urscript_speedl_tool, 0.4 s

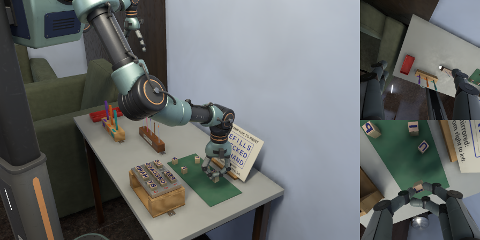R 127 662 891, 0 100 0, 99 0 15, 2, tips 0 -18 145, 12 13 145, -12 -12 128. L -242 358 1581, 0 100 0, 78 0 -62, 126, tips 0 75 145, 12 -74 147, -12 -74 147. Base. Camera 733, 0 44 90, 100 1 0

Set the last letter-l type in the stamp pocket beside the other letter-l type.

speedl(in_tool([0.044, -0.197, -0.120, 0.05, -0.02, 0.03]), a=5) # right
rq_move(254) # right
set_thumb([0.000, 0.000, 0.000]) # right
set_index([0.000, 0.000, 0.000]) # right
set_middle([0.000, 0.000, 0.000]) # right
speedl(in_tool([0.000, 0.001, 0.000, 0.00, 0.00, 0.00]), a=5) # left
rq_move(0) # left
set_thumb([0.000, 0.000, 0.000]) # left
set_index([0.000, 0.000, 0.000]) # left
set_middle([0.000, 0.000, 0.000]) # left
set_base([0.000, 0.000, 0.000])
